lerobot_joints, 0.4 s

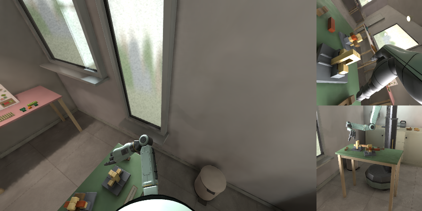R joints -6 9 95 65 -99 -108, 490 253 905, 21 52 -83, -51 78 36, 82, tips 19 -13 147, 19 123 149, 8 53 89, -14 48 80. Torso joints 693. Base. Head -4 40. Camera 115 -5 1683, 76 -5 -64, -6 -100 0
{"j1.pos": -5.7, "j2.pos": 9.2, "j3.pos": 95.0, "j4.pos": 64.9, "j5.pos": -99.1, "j6.pos": -107.5, "grip.pos": 71, "thumb_x.pos": 19.1, "thumb_y.pos": -13.3, "thumb_z.pos": 147.3, "index_x.pos": 19.4, "index_y.pos": 123.3, "index_z.pos": 149.0, "middle_x.pos": 7.7, "middle_y.pos": 52.5, "middle_z.pos": 89.2, "ring_x.pos": -13.5, "ring_y.pos": 48.5, "ring_z.pos": 79.7, "t1.pos": 692.7, "forward.pos": 0.0, "left.pos": 0.0, "turn_left.pos": 0.0, "pan.pos": -3.6, "tilt.pos": 40.0}

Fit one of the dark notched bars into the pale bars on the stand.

{"j1.pos": -6.7, "j2.pos": 15.6, "j3.pos": 85.8, "j4.pos": 59.1, "j5.pos": -98.6, "j6.pos": -94.8, "grip.pos": 71, "thumb_x.pos": 19.3, "thumb_y.pos": -13.4, "thumb_z.pos": 147.2, "index_x.pos": 19.5, "index_y.pos": 125.1, "index_z.pos": 148.3, "middle_x.pos": 7.7, "middle_y.pos": 52.5, "middle_z.pos": 89.4, "ring_x.pos": -13.5, "ring_y.pos": 48.6, "ring_z.pos": 79.2, "t1.pos": 692.7, "forward.pos": -0.3, "left.pos": 0.0, "turn_left.pos": 0.0, "pan.pos": -3.6, "tilt.pos": 40.2}
